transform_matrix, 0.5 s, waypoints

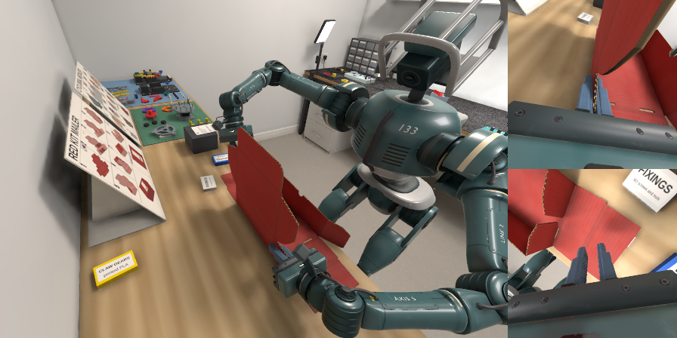R 477 -254 69, 5 48 -88, 64 -69 -34, 17. L 554 84 41, -2 -94 -35, -100 1 1, 2. Base. Camera 797 346 535, -43 -68 -59, -86 50 5
right matrix: 0.764 0.643 0.054 0.477 0.546 -0.688 0.478 -0.254 0.345 -0.335 -0.877 0.069; gripper: 0.017
left matrix: 0.009 -1.000 -0.019 0.554 -0.348 0.015 -0.937 0.084 0.937 0.015 -0.348 0.041; gripper: 0.002
base: 0.000 0.000 0.000

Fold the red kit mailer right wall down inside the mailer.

right matrix: 0.979 0.083 0.186 0.478 -0.028 -0.850 0.527 -0.306 0.202 -0.521 -0.829 0.059; gripper: 0.000
left matrix: 0.009 -1.000 -0.013 0.554 -0.293 0.010 -0.956 0.086 0.956 0.013 -0.293 0.037; gripper: 0.000
